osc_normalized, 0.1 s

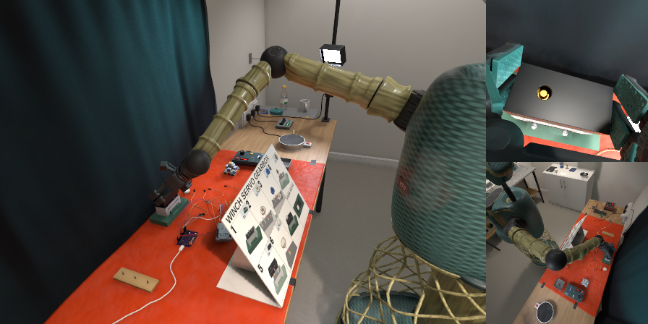R 946 -225 99, 69 -25 -68, -34 -94 0, 93. Base. Camera 594 616 701, 5 -87 -50, -100 -3 -5

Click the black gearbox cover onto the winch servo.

[0.005, -0.001, -0.010, 0.000, 0.000, 0.000, -0.45, 0.000, 0.000, 0.000]
